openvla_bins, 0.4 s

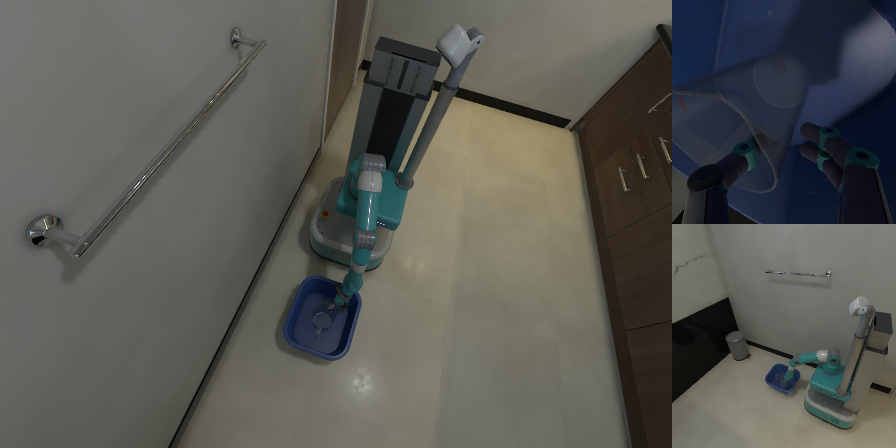R -8 426 1459, -37 74 56, 84 2 54, 27, tips 0 -21 122, 10 20 123, -10 20 123. Camera 1590, 11 -51 -85

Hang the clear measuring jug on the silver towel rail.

128 128 128 128 128 128 34 128 134 128 128 123 128 128 123 128
